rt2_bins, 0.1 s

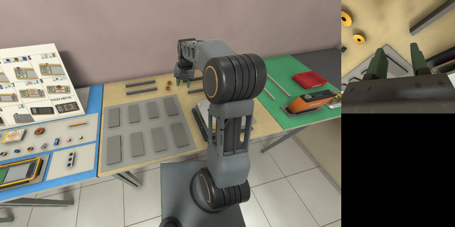R 544 54 75, -1 -1 -100, -32 -95 1, 45. Base. Head -4 54. Camera 12 161 548, 58 -4 -81, -7 -100 0

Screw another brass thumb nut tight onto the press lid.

0 135 142 123 128 128 151 134 128 128 128 128 128
